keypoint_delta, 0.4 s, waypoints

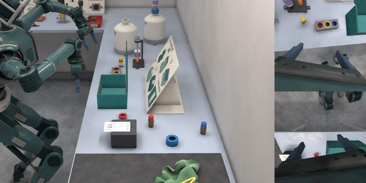R -293 809 1542, 0 100 0, -22 0 98, 110. L -276 804 2043, 40 91 -13, -29 -1 -96, 110. Base. Camera 978, 0 48 88, 100 0 0

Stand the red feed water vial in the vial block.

R500500500 L500500500 B536438577
